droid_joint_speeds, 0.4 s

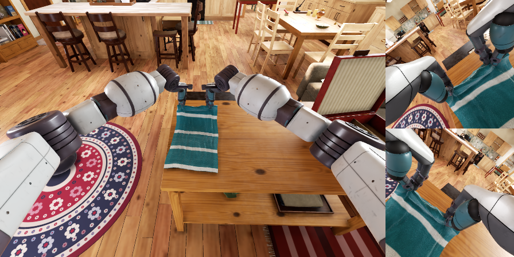R joints 87 27 -67 70 46 -58 35, 945 -98 894, 2 4 -100, 99 16 2, 0, tips 22 47 154, 31 64 155, 7 61 154. L joints 91 24 -73 68 47 -56 38, 949 57 895, 2 -3 -100, -98 18 -3, 0, tips 22 -57 149, 26 -69 154, 6 -64 152. Torso joints 483. Base. Head 0 45. Camera 195 0 1449, 71 0 -71, 0 -100 0

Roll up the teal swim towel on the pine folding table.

[0.18, 0.05, 0.04, 0.08, 0.16, -0.21, -0.05, 1.00, 0.000, 0.000, 0.000, 0.000, 0.000, 0.000, 0.000, 0.000, 0.000, 0.18, 0.00, 0.04, 0.08, 0.13, -0.22, -0.01, 1.00, 0.000, 0.000, 0.000, 0.000, 0.000, 0.000, 0.000, 0.000, 0.000, -0.002, 0.000, 0.000, 0.000, 0.00, 0.00]
